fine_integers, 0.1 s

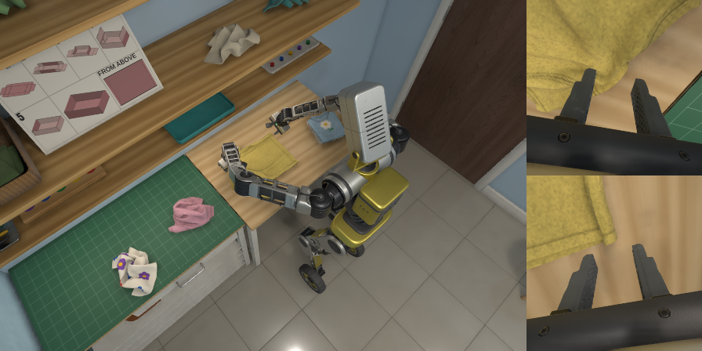R 625 -52 832, 43 7 -90, 90 0 43, 38. L 593 281 827, 18 0 -98, -11 99 -2, 39. Base. Camera -242 702 2303, 40 -31 -86, -64 -77 -3
62549,-5247,83206,19854,20234,5221,3838,59305,28104,82746,-1682,29511,-167,3883,0,0,0

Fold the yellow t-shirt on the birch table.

61370,-5318,85325,20115,20335,4781,3838,57992,27622,84651,-3400,29579,-259,3883,1,3,2
